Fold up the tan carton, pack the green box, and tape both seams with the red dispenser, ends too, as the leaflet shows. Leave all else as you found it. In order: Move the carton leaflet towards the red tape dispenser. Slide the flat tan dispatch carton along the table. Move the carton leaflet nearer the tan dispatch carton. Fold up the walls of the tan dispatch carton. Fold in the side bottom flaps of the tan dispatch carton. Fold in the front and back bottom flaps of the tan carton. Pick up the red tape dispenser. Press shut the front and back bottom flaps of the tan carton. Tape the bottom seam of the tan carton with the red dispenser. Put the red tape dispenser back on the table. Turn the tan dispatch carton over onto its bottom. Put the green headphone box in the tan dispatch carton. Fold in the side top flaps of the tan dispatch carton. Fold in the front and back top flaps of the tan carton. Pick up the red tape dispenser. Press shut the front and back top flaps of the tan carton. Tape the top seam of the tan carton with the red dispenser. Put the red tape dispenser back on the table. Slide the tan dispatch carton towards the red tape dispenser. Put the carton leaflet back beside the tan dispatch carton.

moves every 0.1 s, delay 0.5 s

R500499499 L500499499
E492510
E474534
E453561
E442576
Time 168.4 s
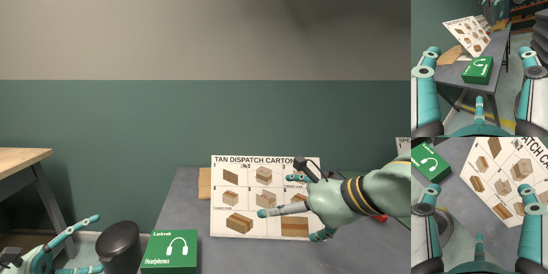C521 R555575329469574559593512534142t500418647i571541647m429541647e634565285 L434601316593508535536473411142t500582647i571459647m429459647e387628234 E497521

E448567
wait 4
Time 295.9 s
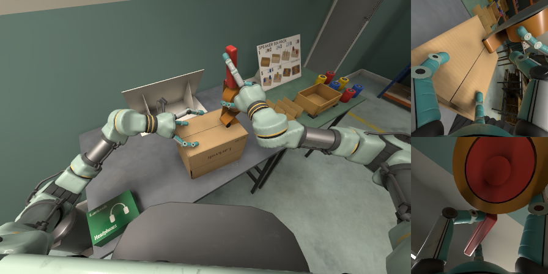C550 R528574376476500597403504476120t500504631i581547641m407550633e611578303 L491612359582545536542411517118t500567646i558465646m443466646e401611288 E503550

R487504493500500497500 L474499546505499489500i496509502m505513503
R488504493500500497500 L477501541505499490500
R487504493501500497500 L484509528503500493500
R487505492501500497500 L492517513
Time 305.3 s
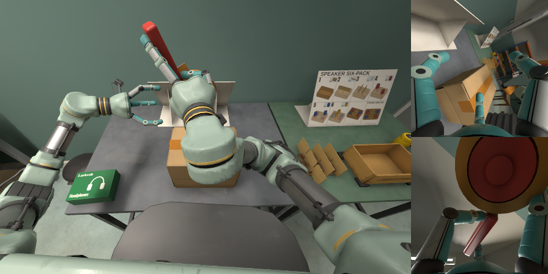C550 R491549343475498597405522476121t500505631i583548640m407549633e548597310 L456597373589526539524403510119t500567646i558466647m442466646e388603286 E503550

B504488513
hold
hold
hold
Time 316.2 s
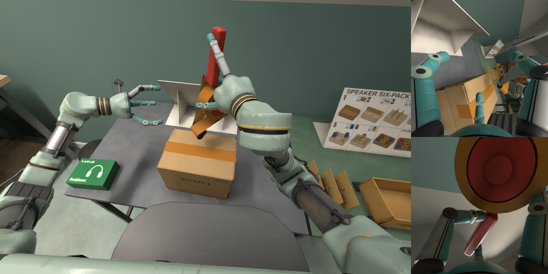C550 R513560354474517595405477478121t500505631i583547641m407549634e566608304 L457597372589526539524403510119t500567646i558466647m442466646e390603284 E503550

R505500500499501502500
R505499499
R505499499499500502500
R505499499
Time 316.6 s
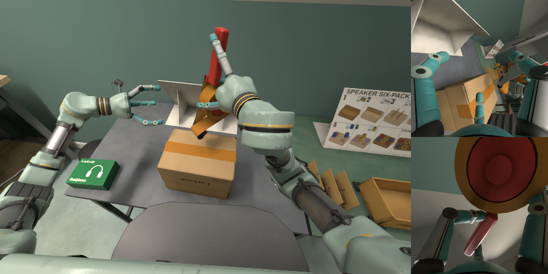C550 R514560354474518595405475479121t500505631i583547641m407549634e566609303 L457597372589526539524403510119t500567646i558466647m442466646e390603284 E503550

R505499500498500502500
R505499500
R504499500499501502500
R504499499499501502500
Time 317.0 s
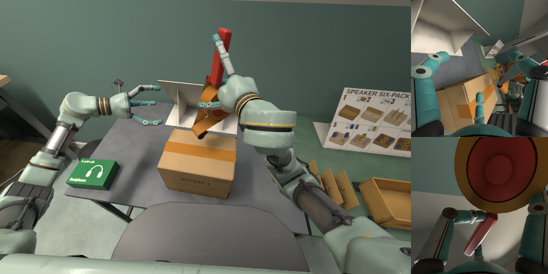C550 R516561355475518595406473480121t500505631i583547641m407549634e567609303 L457597372589526539524403510119t500567646i558466647m442466646e390603284 E503550

R504499499
R505499499499500502500
R505499499499500502500
R505499500
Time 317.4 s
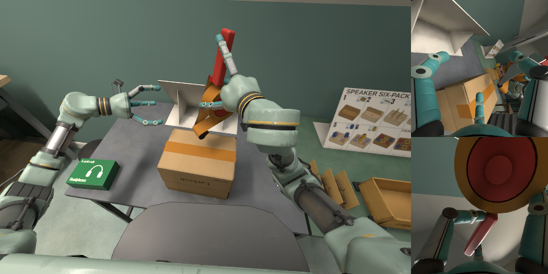C550 R517561355474519595406471481121t500505631i583547641m407549634e567610303 L457597372589526539524403510119t500567646i558466647m442466646e390603284 E503550

R505499500499500502500
R505500500498500502500
R505500499
R504500499499501502500
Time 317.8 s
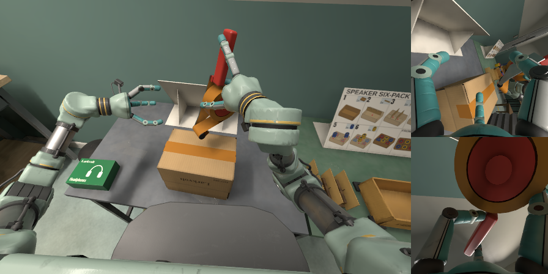C550 R518562356475520595407469482121t500504631i583547641m407549634e568610302 L457597372589526539524403510119t500567646i558466647m442466646e390603284 E503550

R504499499499501502500
R505499499
R505499499499500501500
R505499500499500502500
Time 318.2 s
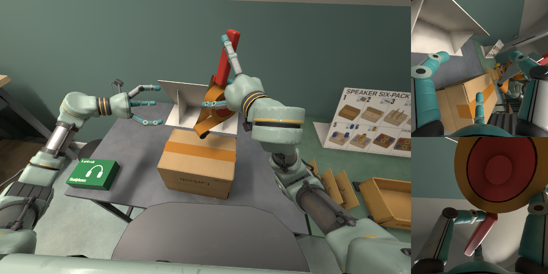C550 R520562356474521594407467482121t500504631i583547641m407549634e569610302 L457597372589526539524403510119t500567646i558466647m442466646e390603284 E503550

R505499500
R505499500499501502500
R505499499499501502500
R505499499498501502500
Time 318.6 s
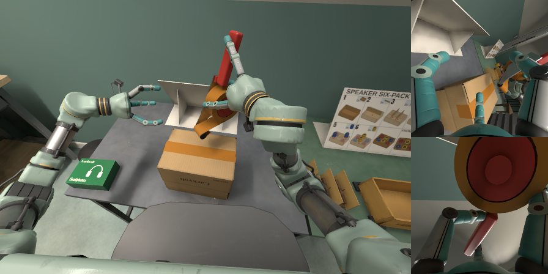C550 R521563357475522594408465483121t500504631i583547641m407549634e569611301 L456597372589526539524403510119t500567646i558466647m442466646e390603284 E503550

R505499499
R505499499499500502500
R505499500499500502500
R505500500499500502500
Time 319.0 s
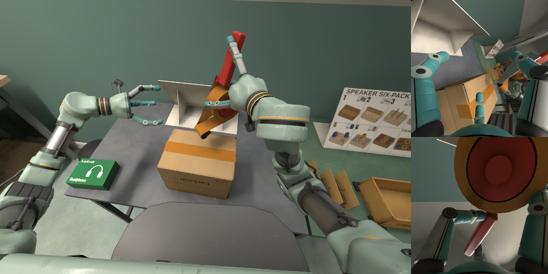C550 R522563357474522594409463484120t500504631i583547641m407549634e571611301 L456597372589526539524403510119t500567646i558466647m442466646e390603284 E503550

R505500500499500502500
R504500499499501502500
R504499499499501502500
R504499499499501502500
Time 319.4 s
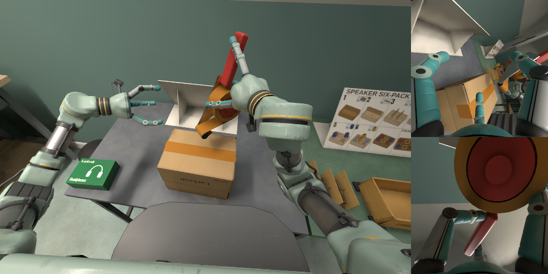C550 R523564358475523594409461485120t500504631i583547641m407549634e571611300 L456597372589526539524403510119t500567646i558466647m442466646e390603284 E503550

R505499499498500502500
R505499499
R505499499499500502500
R505499499499501502500
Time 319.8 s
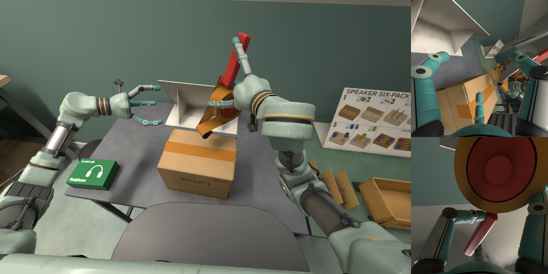C550 R525565358475524594410459486120t500504631i583547641m407549634e572612300 L456597372589526539524403510119t500567646i558466647m442466646e390603284 E503550

R504499499
hold
hold
R502498499
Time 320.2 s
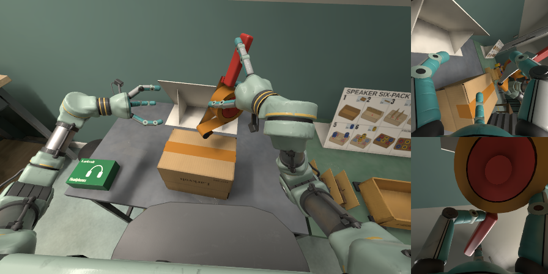C550 R526565358475525593411457487120t500504631i583547641m407549634e573612300 L456597372589526539524403510119t500567646i558466647m442466646e390603284 E503550

R504499499499500501500
R505499499499500502500
R505499499
R505499499499500502500
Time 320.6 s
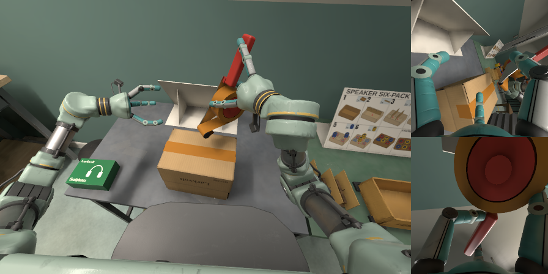C550 R527565359475526593411456488120t500504631i583547641m407549634e573612299 L456597372589526539524403510119t500567646i558466647m442466646e390603284 E503550

R505499500499501502500
R505500500499501502500
R505500500499501502500
R505499499499500502500
R505499499498500502500
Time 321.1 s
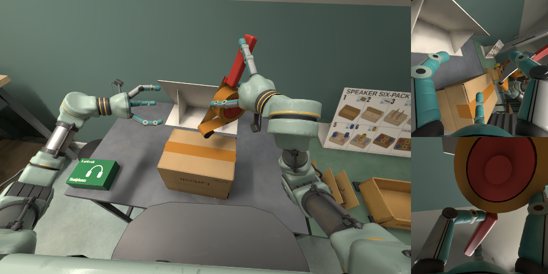C550 R528566359475526593412454489120t500504631i583547641m407549634e574612299 L456597372589526539524403510119t500567646i558466647m442466646e390603284 E503550

R505499499
R505500499499500502500
R505499499499501502500
R505500499499501502500
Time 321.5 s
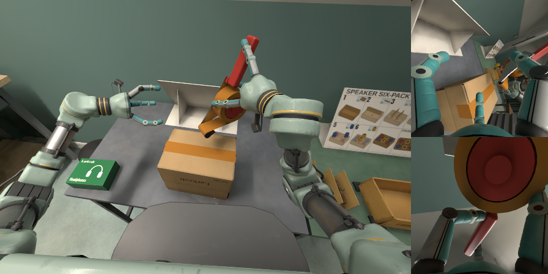C550 R529567360475527593412453490120t500504631i583547641m407549634e575613298 L456597372589526539524403510119t500567646i558466647m442466646e390603284 E503550

R505499500499501502500
R505499500499500502500
R505499500499500502500
R505499499498500502500
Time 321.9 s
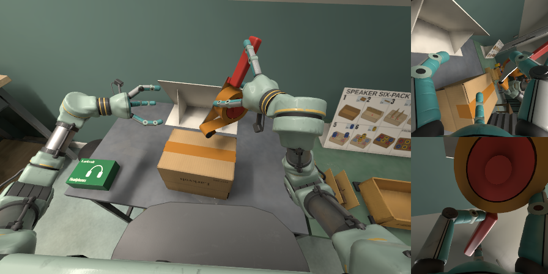C550 R531567360474528593413451491120t500504631i583547641m407549634e576613298 L456597372589526539524403510119t500567646i558466647m442466646e390603284 E503550

R505500499498501502500
R505499499
R505499499499501502500
R505499499
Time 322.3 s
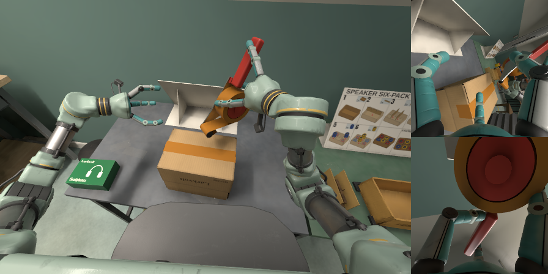C550 R532568360475528592414449492120t500504631i583547641m407549634e577613297 L456597372589526539524403510119t500567646i558466647m442466646e390603284 E503550

R505500499499500502500
R505500499499500502500
R505499499499501503500
R504499499499501502500
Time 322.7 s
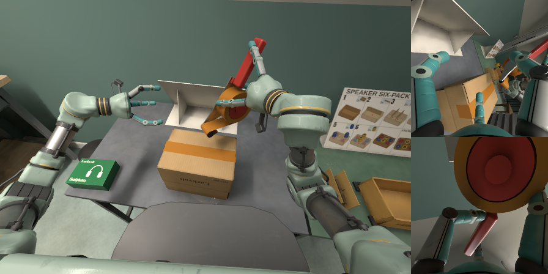C550 R533568361475530592415448494120t500504631i583547641m407549634e577613297 L456597372589526539524403510119t500567646i558466647m442466646e390603284 E503550

R504499499499501502500
R505499499498500502500
R505499500
R506499500499500502500
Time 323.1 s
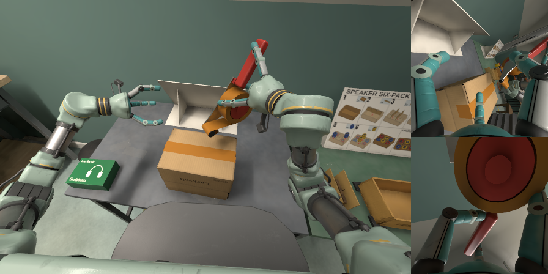C550 R535569361475530592416446494120t500504631i583547641m407549634e579613296 L456597372589526539524403510119t500567646i558466647m442466646e390603284 E503550

R505500500499501502500
R505500499499501502500
R505500499499501502500
R505499499499500502500
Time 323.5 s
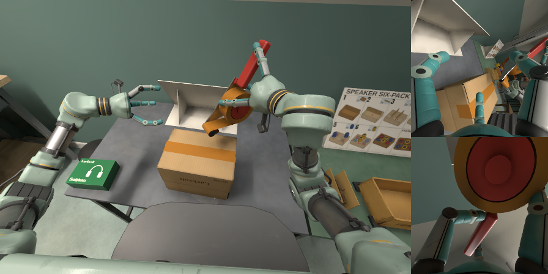C550 R536569361475531592417444496120t500504631i583547641m407549634e579614296 L456597372589526539524403510119t500567646i558466647m442466646e390603284 E503550

R505499499498500502500
R505499499
R505499499
R505500499
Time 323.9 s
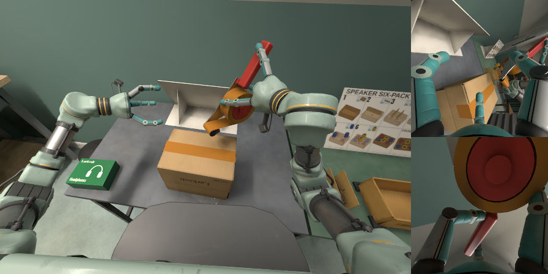C550 R537570362475532591418443497120t500504631i583546641m407549634e580614296 L456597372589526539524403510119t500567646i558466647m442466646e390603284 E503550

R505500499
R505499499499500500500
R505499499499500499500
R505499499
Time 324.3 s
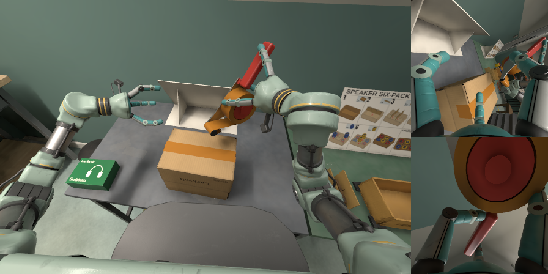C550 R539570362474533591419441498120t500504631i583546641m407549634e581614295 L456597372589526539524403510119t500567646i558466647m442466646e390603284 E503550

R505499499500499499500
R505499499500499499500
R505499499500499498500
R505499499
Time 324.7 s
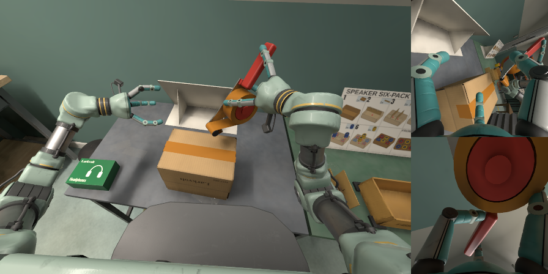C550 R540571363474533591419441498120t500504631i583546641m407549634e583614294 L456597372589526539524403510119t500567646i558466647m442466646e390603284 E503550

R505499499500499499500
R505499499500499499500
R505500499
R505499499500500498500
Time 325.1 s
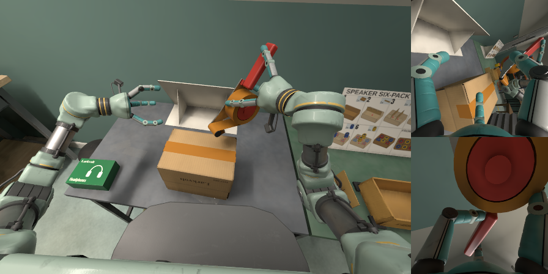C550 R542571363474534590418443498120t500504631i583546641m407549634e585613294 L456597372589526539524403510119t500567646i558466647m442466646e390603284 E503550

R505499499
R505499499499499498500
R505499499
R505499499499499499500
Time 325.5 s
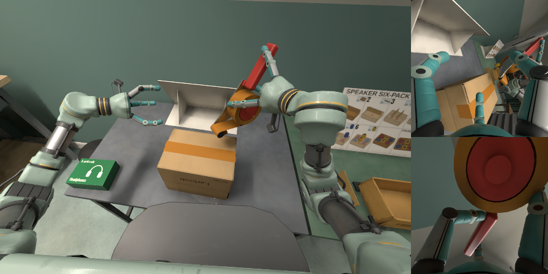C550 R543572363474535590417445497120t500504631i583546641m407549634e586613294 L456597372589526539524403510119t500567646i558466647m442466646e390603284 E503550

R505499499500500499500
R505499500500500498500
R505499500500499498500
R505499499
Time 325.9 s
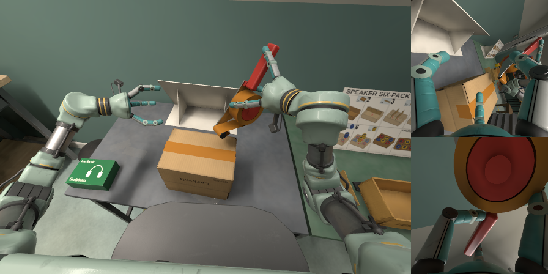C550 R544573363475535590415447497120t500504631i583546641m407549634e588613293 L456597372589526539524403510119t500567646i558466647m442466646e390603284 E503550

R505499499500499499500
R505500499
R505500499500499498500
R505499499
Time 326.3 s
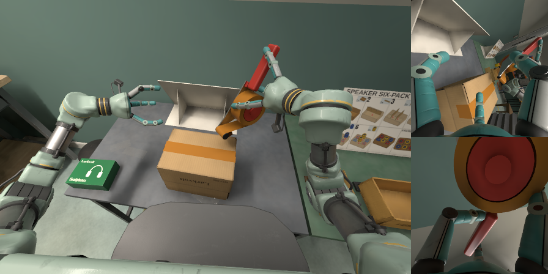C550 R546573364475536590414449497120t500504631i583546641m407549634e590612293 L456597372589526539524403510119t500567646i558466647m442466646e390603284 E503550

R504499499499500499500
R504499499499500501500
hold
hold
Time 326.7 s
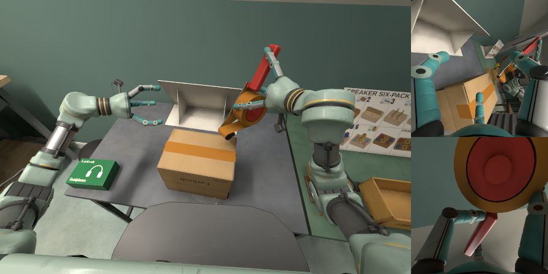C550 R547573364474537589413451496120t500504631i583546641m407549634e592612292 L456597372589526539524403510119t500567646i558466647m442466646e390603284 E503550

hold
R502498498499501501500
R504499499
R505499499499501502500
